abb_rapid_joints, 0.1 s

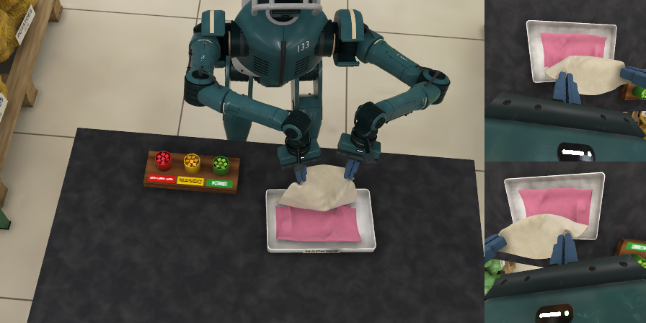R joints 114 7 -95 70 -74 84 51, 529 37 187, 21 13 -97, 21 -97 -9, 2. L joints 102 44 -76 96 -89 91 40, 524 173 191, 33 -17 -93, -25 -96 9, 2. Torso joints 267. Base. Camera 1416 -161 1812, -50 2 -87, 2 100 1
T_ROB_R: MoveAbsJ [114.3,6.9,-95.4,69.6,-74.0,83.8,51.3], vmax, fine, tool0;
T_ROB_R: g_MoveTo 1.9;
T_ROB_L: MoveAbsJ [101.6,43.6,-76.1,95.9,-88.5,91.2,40.2], vmax, fine, tool0;
T_ROB_L: g_MoveTo 1.9;
Set_torso [267.1];
Set_base [0.0,0.0,0.0];

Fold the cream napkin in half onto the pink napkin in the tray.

T_ROB_R: MoveAbsJ [111.4,5.2,-97.5,65.2,-78.1,79.6,48.1], vmax, fine, tool0;
T_ROB_R: g_MoveTo 0.0;
T_ROB_L: MoveAbsJ [99.0,42.0,-78.2,92.0,-93.6,85.2,36.9], vmax, fine, tool0;
T_ROB_L: g_MoveTo 0.0;
